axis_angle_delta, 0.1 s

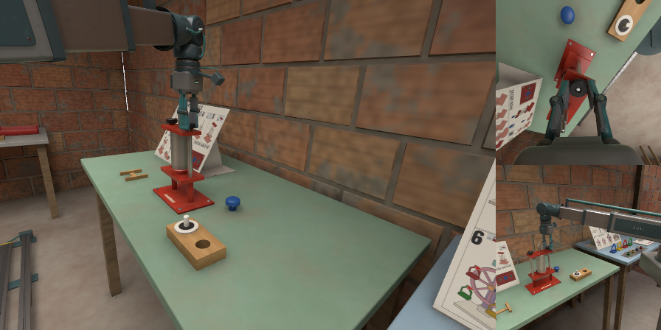R 688 -228 248, 0 0 -100, -92 40 0, 30. Base. Camera 1 -374 353, 95 -3 -30, -2 -100 5

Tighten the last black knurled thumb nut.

position: 0.0 0.0 -0.1; rotation: 0.00 0.00 -1.00 37.5; gripper: 0.1
base: 0.0 0.0 0.0
